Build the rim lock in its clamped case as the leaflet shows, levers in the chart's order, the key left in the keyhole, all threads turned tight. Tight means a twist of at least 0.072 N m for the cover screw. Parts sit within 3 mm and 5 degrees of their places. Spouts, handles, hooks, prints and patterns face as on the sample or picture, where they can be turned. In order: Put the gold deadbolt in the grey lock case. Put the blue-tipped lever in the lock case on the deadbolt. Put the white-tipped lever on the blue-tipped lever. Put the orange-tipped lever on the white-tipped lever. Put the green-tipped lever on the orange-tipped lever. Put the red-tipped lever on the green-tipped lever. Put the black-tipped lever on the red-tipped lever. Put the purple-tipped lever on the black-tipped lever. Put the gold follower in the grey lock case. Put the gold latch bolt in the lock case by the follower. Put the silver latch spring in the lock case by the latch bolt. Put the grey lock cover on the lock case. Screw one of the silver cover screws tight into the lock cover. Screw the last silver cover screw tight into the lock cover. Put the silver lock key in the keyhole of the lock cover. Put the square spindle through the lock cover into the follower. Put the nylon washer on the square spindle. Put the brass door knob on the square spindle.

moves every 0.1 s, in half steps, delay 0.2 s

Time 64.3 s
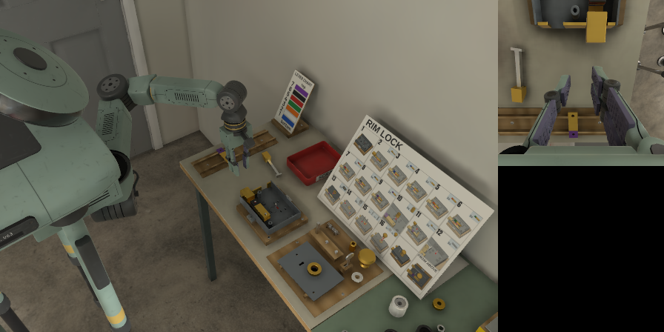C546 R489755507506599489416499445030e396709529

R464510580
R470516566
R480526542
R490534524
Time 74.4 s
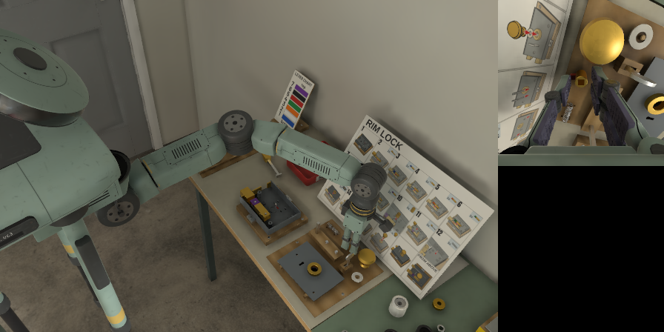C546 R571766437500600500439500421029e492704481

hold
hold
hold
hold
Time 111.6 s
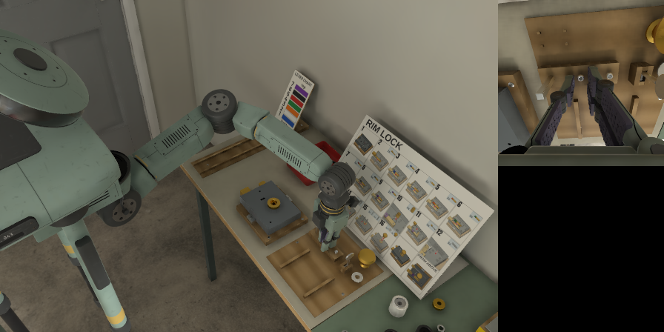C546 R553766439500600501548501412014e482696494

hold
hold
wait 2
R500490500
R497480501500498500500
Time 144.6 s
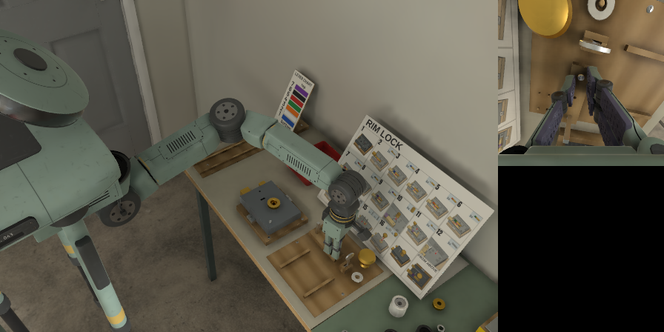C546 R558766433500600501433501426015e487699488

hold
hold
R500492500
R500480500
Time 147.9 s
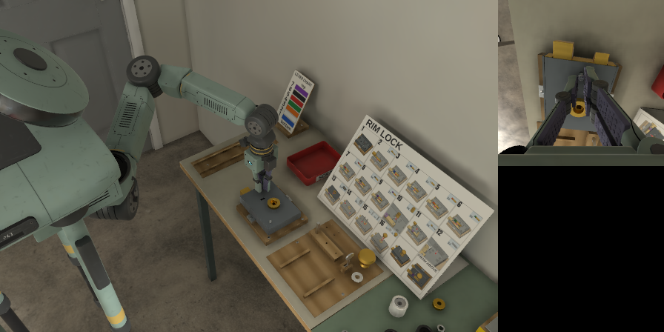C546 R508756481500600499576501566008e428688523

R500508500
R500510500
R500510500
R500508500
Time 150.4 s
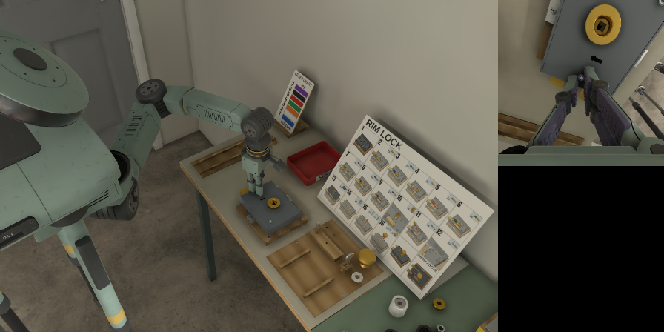C546 R506759483500600500430500429008e429711529

R508502501501618498500e509514499
R507502499500616500500e503490499
R507502499500618500500
R508502497500618500500
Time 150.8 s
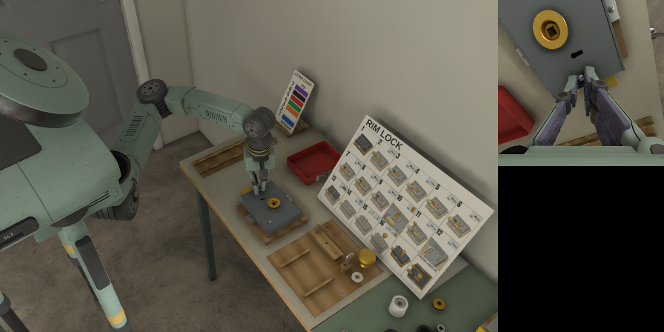C546 R507759484500600500400500510008e430711529

R506502496498622499500e509514499
R505502493499620497500e501488498
R503502493501618498500e503492499
R503502493500618500500e506508500
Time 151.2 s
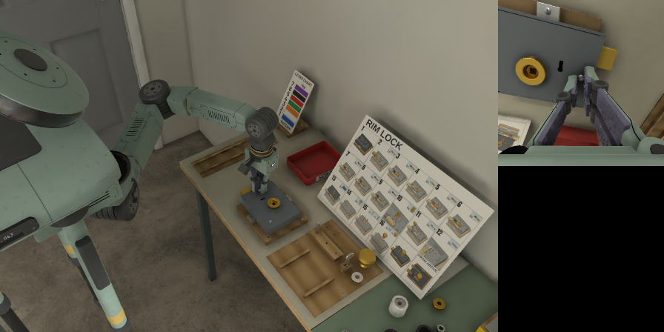C546 R508759483500600500446500584008e432711529

R500502494500618500500e508524501
R500502494498610499500
R500502496498570499500
hold
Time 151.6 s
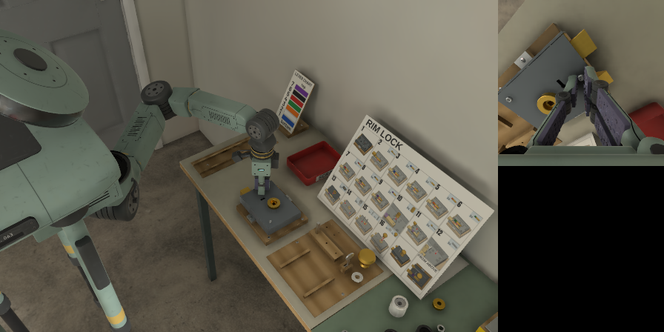C546 R509760482499600500530500595008e434715529

R500502500500504500500
R500502500500500500500
R500502500500490500508
R501500503500448500500
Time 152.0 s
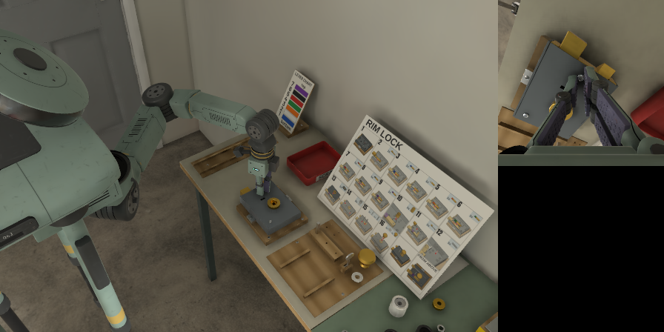C546 R509760481499600500540500592008e434715529

R500498504500404500500
R499498508500384500500
R499498508500382500500
R498498506500384500500
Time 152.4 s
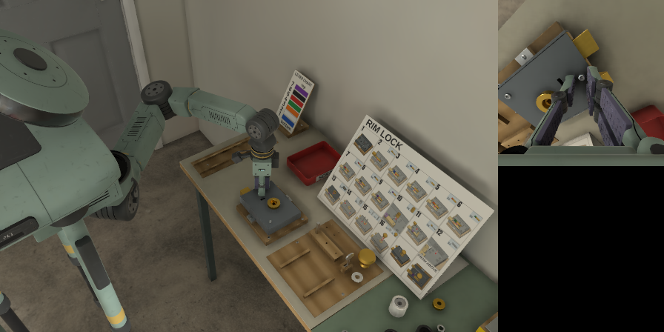C546 R509759482500600500481500598016e432712529

R496500505499380502500
R497500503500382500500
R494500504500380500500
R493500501500380500500
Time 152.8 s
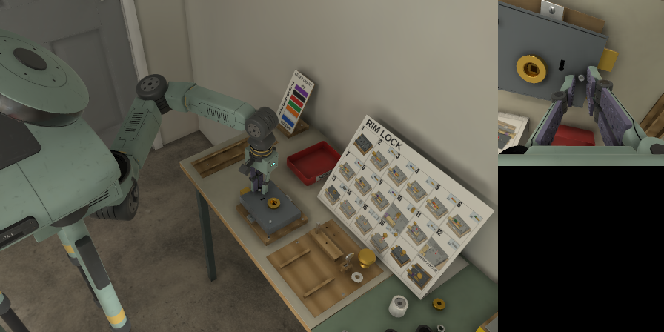C546 R508759483500600500412500547016e430706528

R494500500500382500500
R494500498500384500500
R494500498498382499500
R495498496498382499500
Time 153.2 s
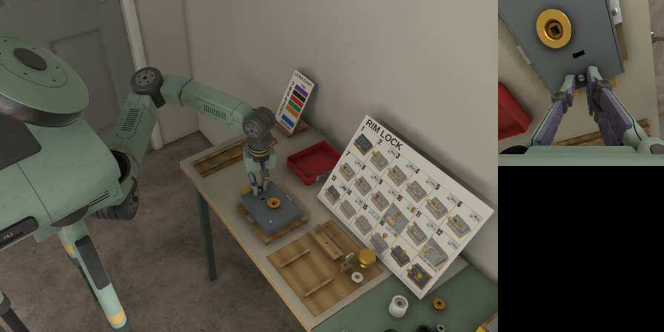C546 R506759483500600500408500460016e427699527

R495500496499384502500
R498500495499382502500e502490496
R500500494500380500500e501496498
R500500494500382500500e504504500
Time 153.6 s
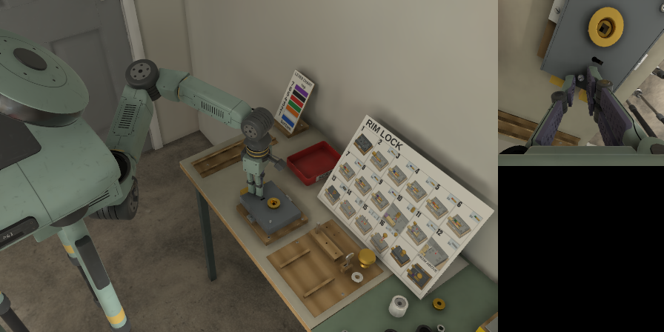C546 R506759482500600500474500403016e426693526

R500498494500380500500e504502500
R502500494500380500500e507512503
R504500495499384502500e506502500
R506500496499384502500e507486494
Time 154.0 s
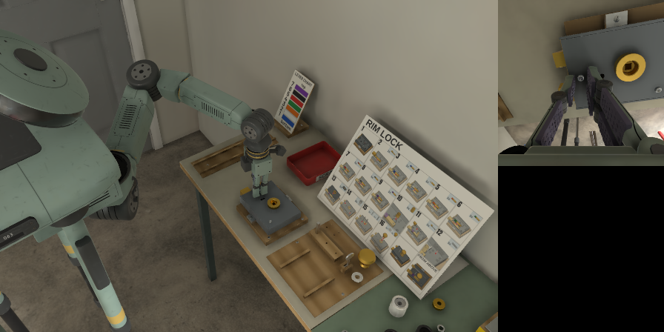C546 R506759481500600501559500420016e427694526

R505500498500380500500e508498497
R505502498500382500500e505498498
R504502500500396500491e507514503
R500500500500482500500
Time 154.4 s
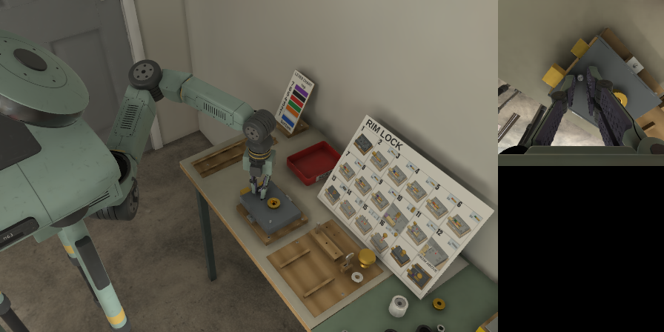C546 R507759481500600500600500496016e429693525

R496502500500572500500e502540512
R495500502500610500500
R495500502500618500500
R495500502500616500500
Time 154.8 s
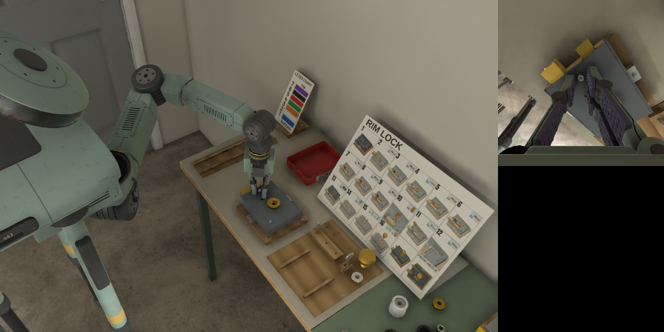C546 R507759481500600500595500467016e429700527

R496502505501620498500
R498500506501620498500
R500500506500618500500
R500500506500620500500e505534504
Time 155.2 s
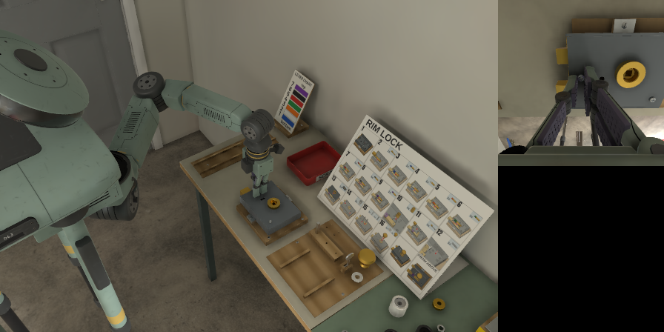C546 R506759482500600500535500406008e429707529

R501500507501618498500
R504500506501618498500e502510501
R504500506500618500500e498490499
R505500504500618500500
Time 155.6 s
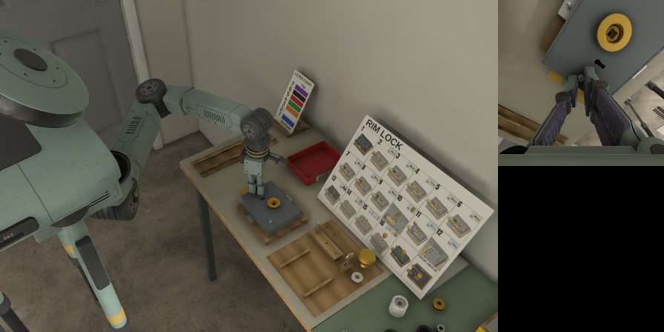C546 R506759483500600500448500415008e429712529

R507500503500618500500
R506500500501616498500e503494499
R506500500501620498500e501486498
R507500499500618500500
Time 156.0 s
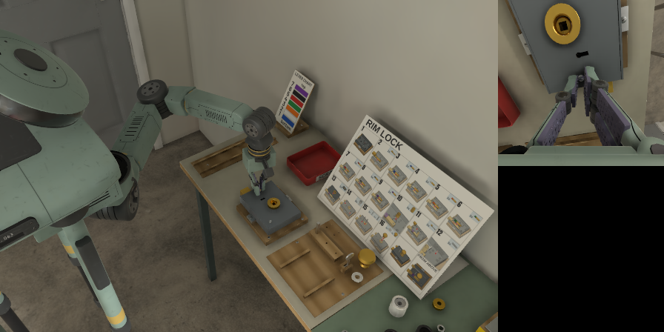C546 R507759484500600500401500487008e430712529

R507500499500620500500
R506500496499620497500e503488497
R506500496499620497500
R504500495501616498500
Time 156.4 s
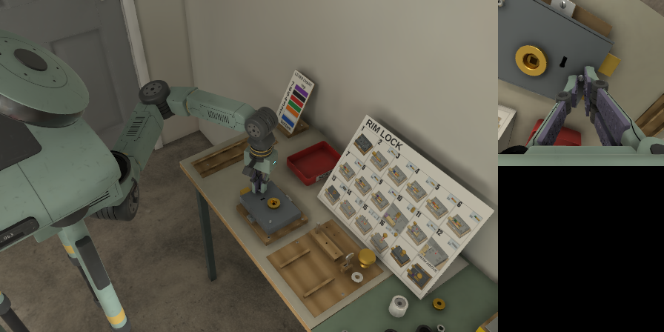C546 R508759483500600500429500570008e431711529

R502500494501618498500
R502500494500620500500
R500500494500610500500
R500500496499570497500
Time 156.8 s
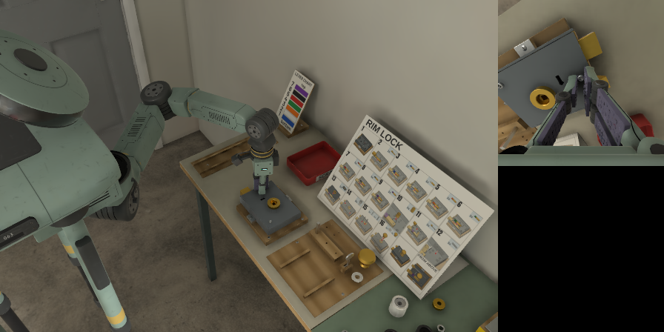C546 R509759482499600500509500600008e433715529

R501500498
R502500501500504500500
hold
hold
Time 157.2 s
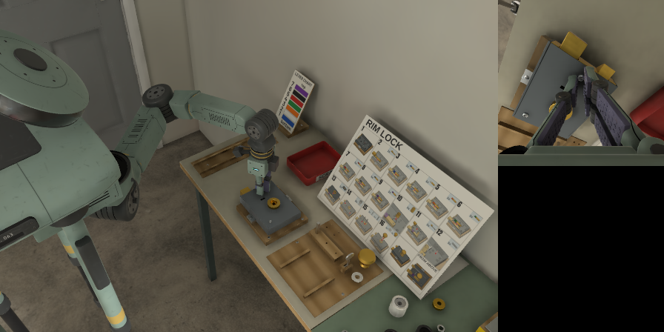C546 R508759481500600500540500592008e434716529

R501498503500448500508
R502498505500398500500
R500498506500382500500
R500500506500382500500
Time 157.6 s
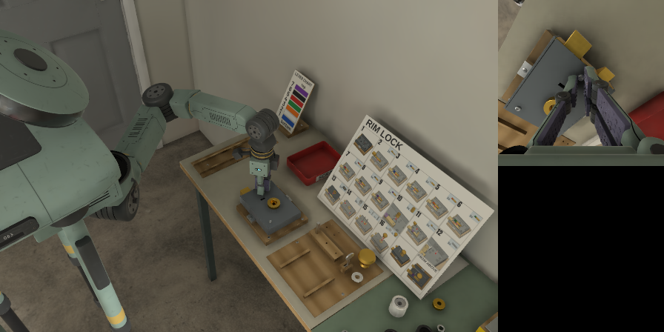C546 R509759482499600500504500600013e433714529

R498500506500384500500
R496500505500382500500
R494500504500380500500
R495500502500382500500
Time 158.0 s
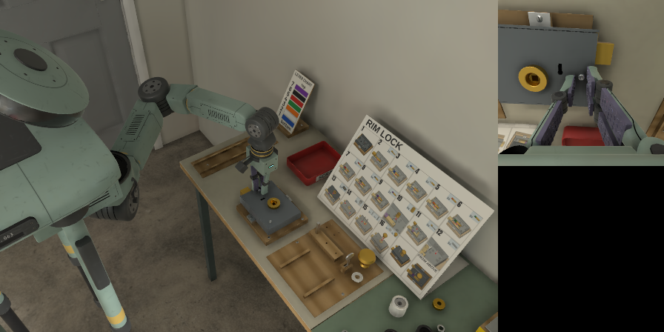C546 R508759483500600500424500565016e431709529

R493500501500382500500
R494500500498382499500
R494498498498384499500
R494498498499382502500
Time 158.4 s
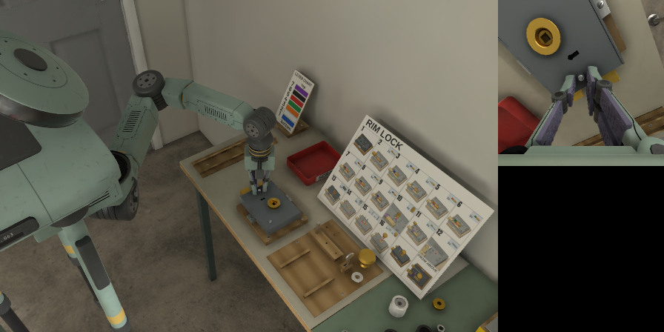C546 R507759483500600500402500481016e428702528

R495500496499380502500
R497500497500384500500
R498500495500384500500e496478494
R499500493500382500500e503498499
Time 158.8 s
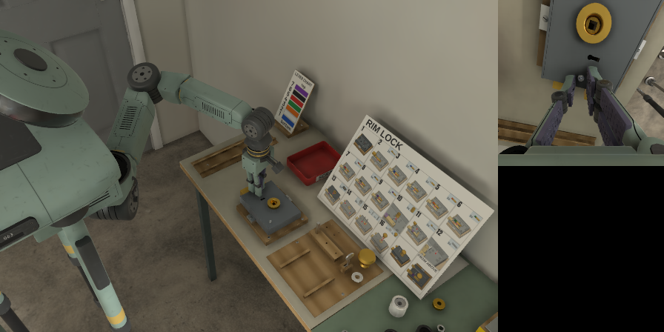C546 R506759483500600500453500412016e426694526

R500500494500382500500e503496499
R500500494500384500500e506506500
R502500494499382502500
R504500495497382501500e507502499
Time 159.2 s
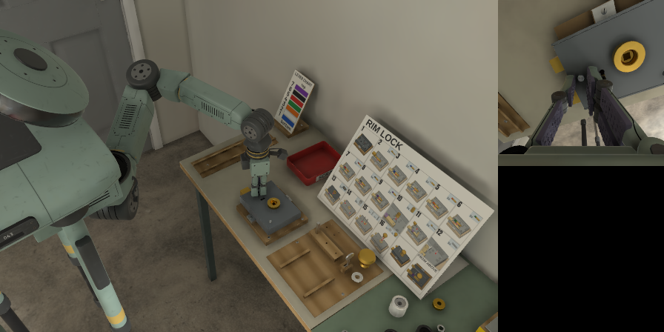C546 R506759481500600501540501408016e427694526

R506498496500380500500e504500500
R505500498500384500500e506504500
R505502498500382500500e506504500
R504502500500396500492
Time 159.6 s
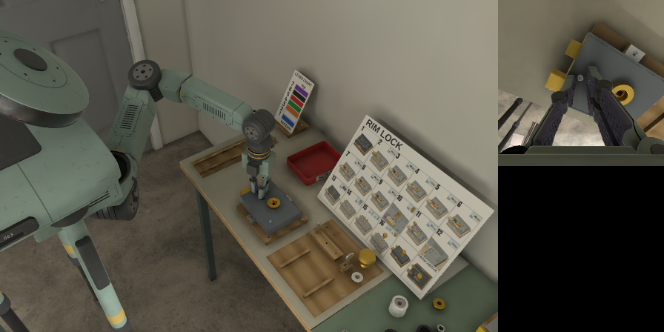C546 R507759481500600500596500473016e428693525

R502502501500480500500
R496500500500568500500
R493502501500610500500
R495502502500618500500e499540513
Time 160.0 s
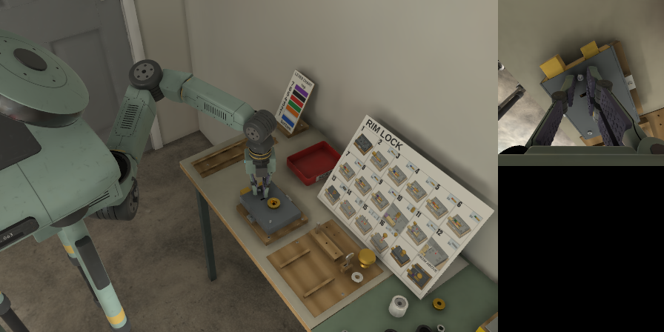C546 R507759480500600500599500490016e428694526

R497500503500618500500
R496500505501620498500
R498500506501620498500
R500500506501620498497e504538506
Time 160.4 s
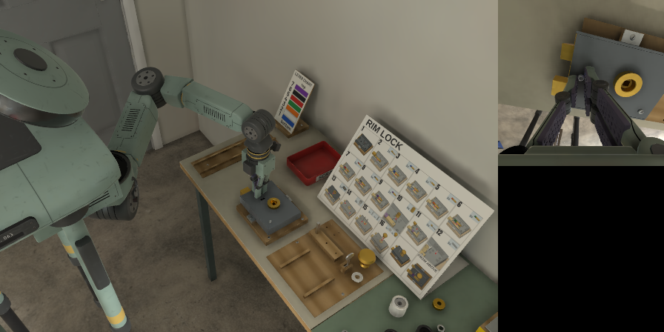C546 R506760481500600500555500416009e428702528

R501500507500620500500
R502500505500620500500
R504500506501618498500
R505500504499618497500
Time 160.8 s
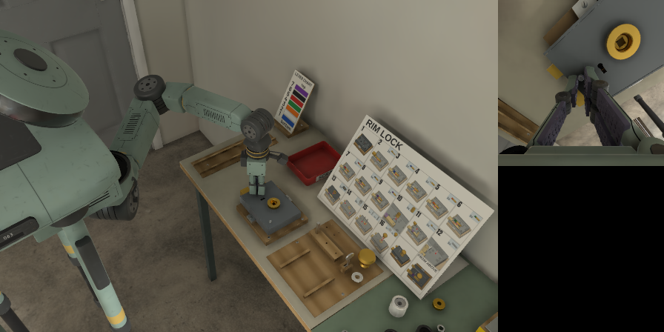C546 R506760483500600500468500405008e429710529

R505500504500616500500e503498499
R507500503500618500500e503490499
R508500501501620498500e504504500
R506500500501618498500
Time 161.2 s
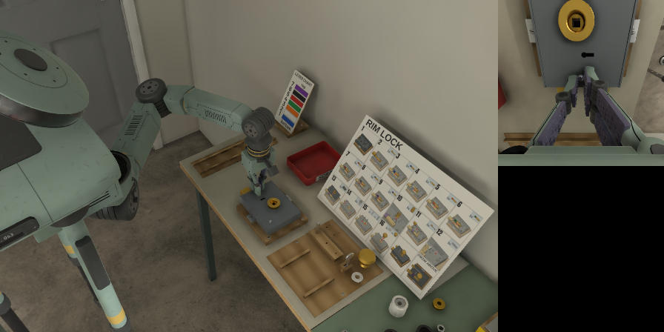C546 R507760484500600500406500466008e430711529

R507500499500618500500e505490498
R508500497500616500500
R506500496499616497500
R504500495499618497500e504508500
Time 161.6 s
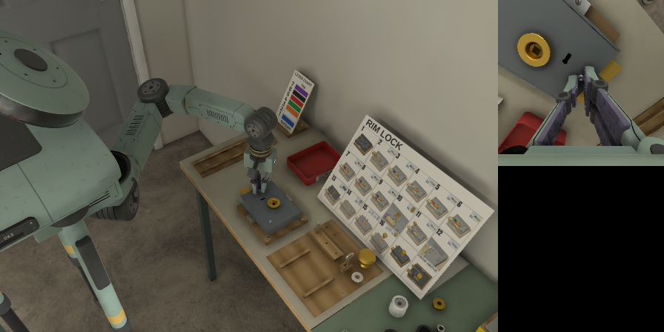C546 R508760483499600500415499552008e431711529

R504500495501618498500e503484497
R503500493500618500500
R500500494500618500500
R500500494500612500500
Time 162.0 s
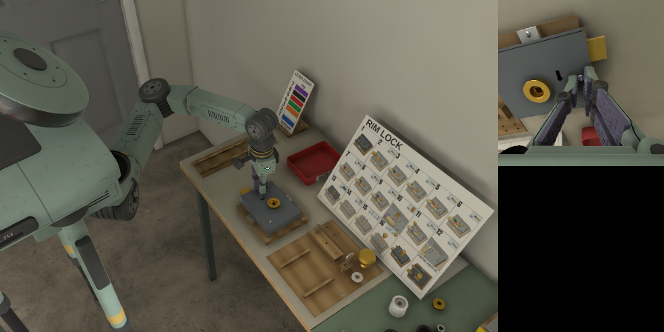C546 R509760482500600500486500599008e432711529

R500500496500570500500
hold
R500500500498504499500
hold
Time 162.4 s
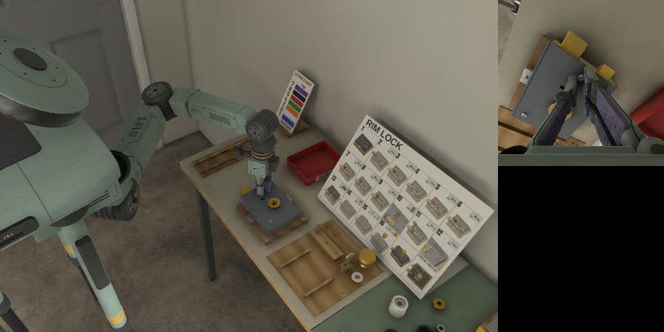C546 R509760481499600501539500592008e433714529

hold
R501498503500448500508
R502496505500400500500
R500496506500382500500
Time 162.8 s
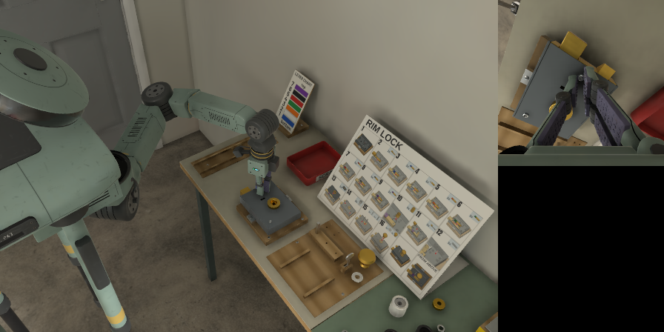C546 R509760482500600500525500597008e433714529

R500500506500384500500
R498500506499382502500
R496500505499380502500
R494500504500382500500
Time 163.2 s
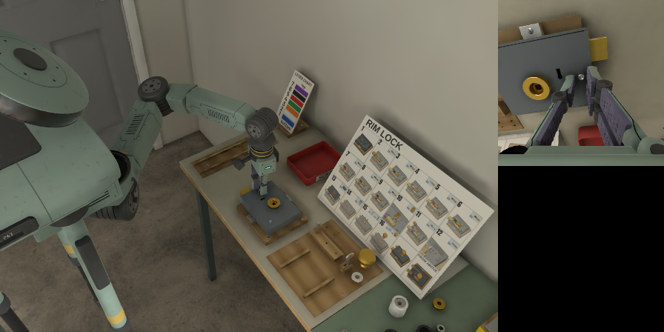C546 R508759483500600500440500580016e431708528

R495500502500382500500
R495500502500382500500
R494500500500384500500
R492500499499384502500
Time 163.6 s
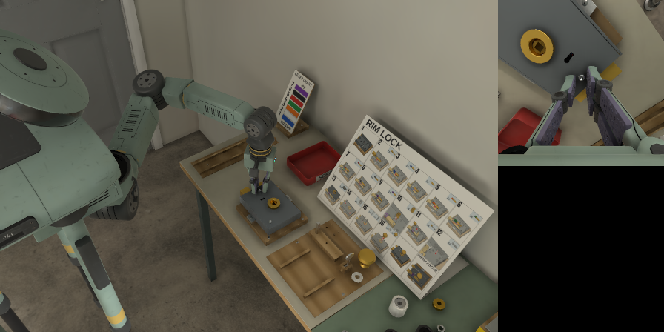C546 R507759484500600500400500503016e428701528

R494498498499382502500
R497500497500382500500
R498500495500382500500e494488498
R496500494500380500500
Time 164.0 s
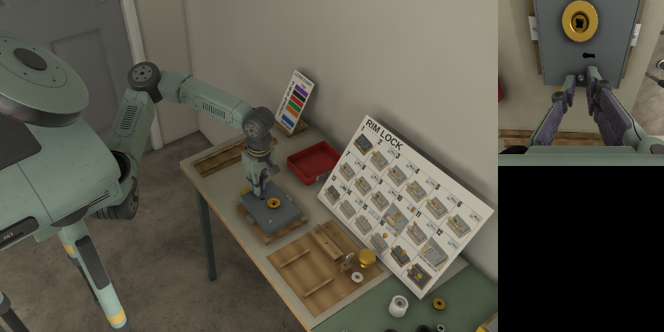C546 R506759483500600500434500425016e426693526

R499500493500380500500e502504501
R500498494500384500500e504506502
R500500494500382500500e504506502
R502500494500382500500e504500500
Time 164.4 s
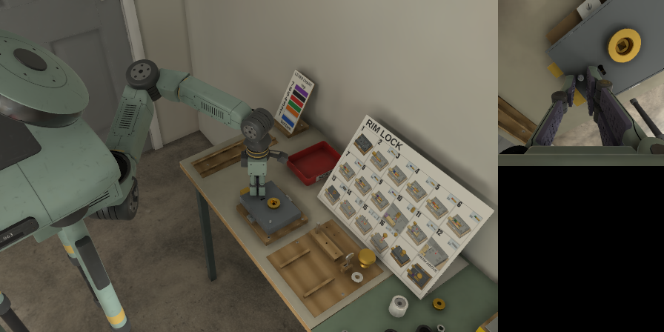C546 R506759482500600500518500402016e427693525

R504500495500384500500e505496498
R506500496499382502500e509502499
R505500498499384502500e505494498
R504502500500384500500e506504500
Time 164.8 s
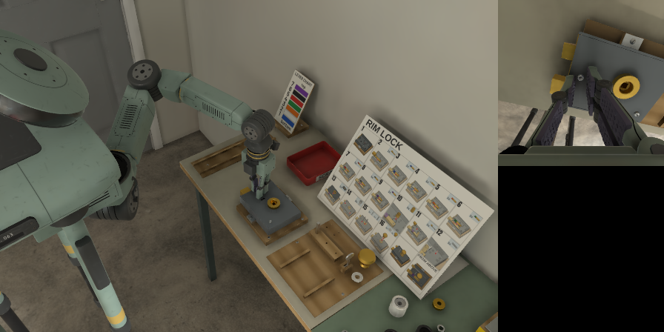C546 R507759481500600500588500453016e428693525

R504502500500398500492e504506502
R503502499500482500500
R497500501500570500500
R493500501500612500500
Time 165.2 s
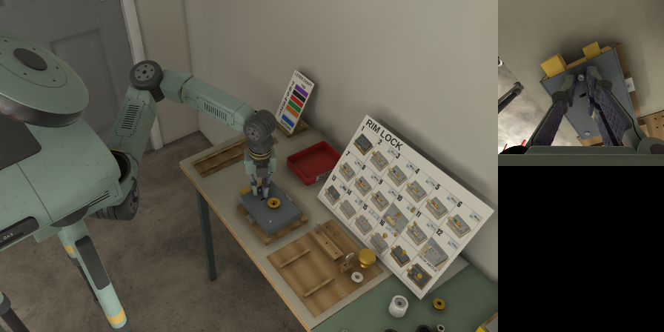C546 R507759481500600500600500509010e429694525

R495500502501620498500
R496500505501618498500e497542512
R498500506498616499497
R498500506500616500500
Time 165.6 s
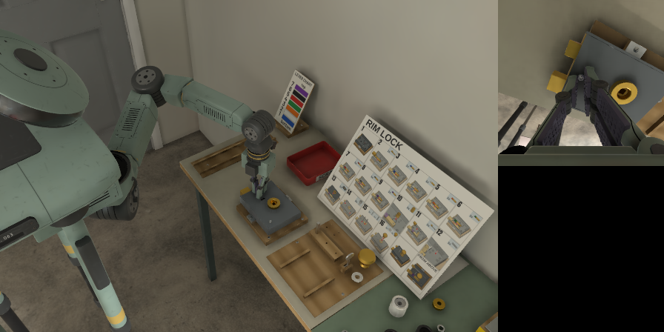C546 R506760481500600501571500430008e429702528

R500500506501620498500
R501500507501620498500
R502500505500616500500
R504500506500618500500
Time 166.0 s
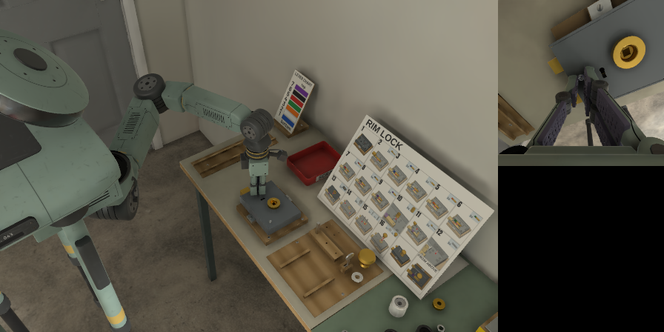C546 R505760482500600500490500401008e429709529

R505500504500620500500
R507500505501620498500e500498500
R507500503499620497500e498492499
R508500501498618499500e506512500
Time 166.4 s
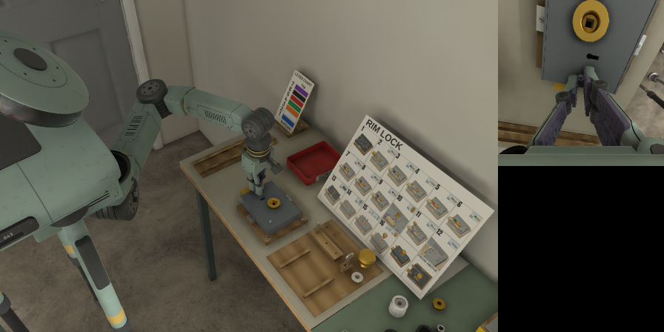C546 R506760483500600500416500446007e429712529

R506500500500616500500e507500499
R507500499501620498500e503484497
R508500497501620498500
R506500496501618498500
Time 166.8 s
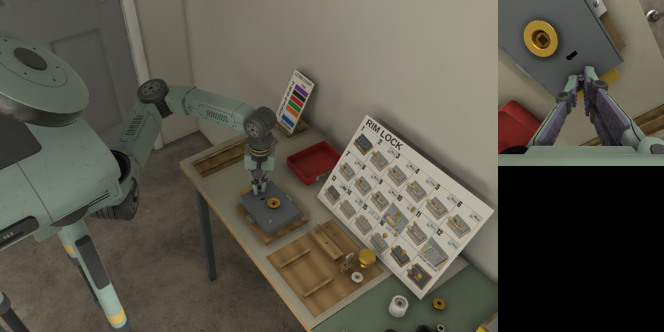C546 R508760484500600500405500532007e430711529

R504500495499620497500e505498498
R505500493498620499500e503490499
R502500494500618500500e507504499
R500500494501616498500
